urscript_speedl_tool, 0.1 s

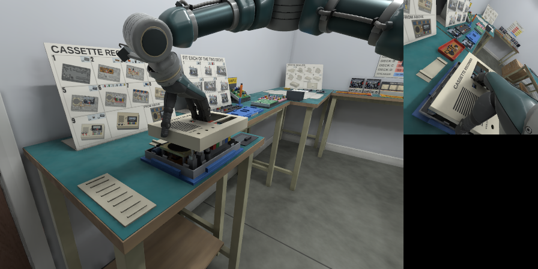R -45 151 477, 0 100 3, 60 -3 80, 96, tips 15 -15 122, 21 109 122, 4 105 125, -13 108 121, -28 101 104. Base. Camera 253, 1 34 94, 100 -3 0

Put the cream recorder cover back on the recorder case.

speedl(in_tool([0.000, 0.000, 0.000, 0.00, 0.00, 0.00]), a=5)
rq_move(10)
set_thumb([0.006, -0.011, -0.003])
set_index([0.000, 0.000, 0.000])
set_middle([0.000, 0.000, 0.000])
set_ring([0.000, 0.000, 0.000])
set_little([0.000, 0.000, 0.000])
set_base([0.000, 0.000, 0.00])
